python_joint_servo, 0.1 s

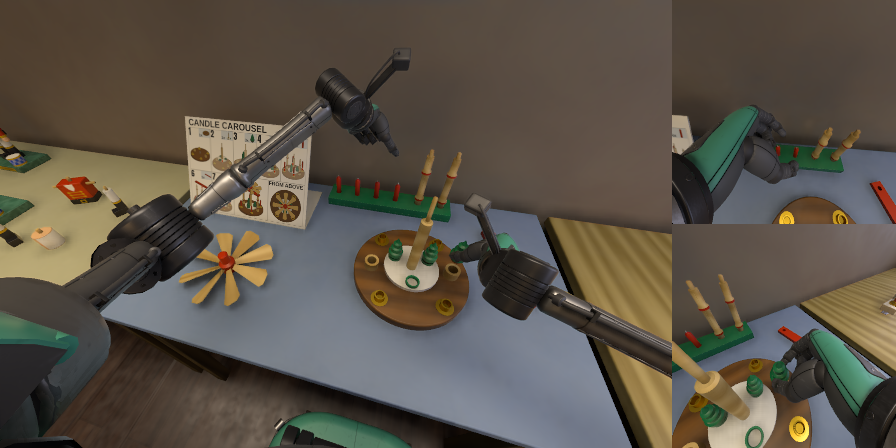R joints 49 53 -67 129 10 -87 132, 486 -142 128, 46 36 -81, 63 -77 1, 12, tips 15 27 124, 16 62 125, 7 45 62, -10 42 56, -22 42 51. L joints 64 24 -46 87 34 -70 79, 662 39 251, 22 -56 -80, -93 -37 1, 28, tips 15 -17 124, 15 -77 125, 6 -43 74, -10 -40 66, -22 -39 60. Torso joints 265. Base. Head 15 41. Camera 125 21 540, 66 19 -72, 25 -97 -3
right.servo_j([0.851, 0.923, -1.163, 2.256, 0.168, -1.521, 2.297])
right.gripper.move(0.012)
right.move_thumb(0.015, 0.027, 0.124)
right.move_index(0.016, 0.062, 0.125)
right.move_middle(0.007, 0.045, 0.062)
right.move_ring(-0.010, 0.042, 0.056)
right.move_little(-0.022, 0.042, 0.051)
left.servo_j([1.123, 0.414, -0.809, 1.526, 0.599, -1.214, 1.372])
left.gripper.move(0.028)
left.move_thumb(0.015, -0.017, 0.124)
left.move_index(0.015, -0.077, 0.125)
left.move_middle(0.006, -0.043, 0.074)
left.move_ring(-0.010, -0.040, 0.066)
left.move_little(-0.022, -0.039, 0.060)
torso.move(0.265)
base.move(0.000, 0.000, 0.000)
head.move(0.255, 0.710)

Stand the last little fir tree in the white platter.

right.servo_j([0.860, 0.823, -1.218, 2.319, 0.122, -1.631, 2.294])
right.gripper.move(0.000)
right.move_thumb(0.017, 0.045, 0.119)
right.move_index(0.018, 0.046, 0.119)
right.move_middle(0.007, 0.045, 0.063)
right.move_little(-0.021, 0.041, 0.052)
left.servo_j([1.123, 0.414, -0.809, 1.525, 0.599, -1.214, 1.372])
left.move_index(0.015, -0.077, 0.126)
left.move_ring(-0.010, -0.040, 0.065)
left.move_little(-0.021, -0.039, 0.060)
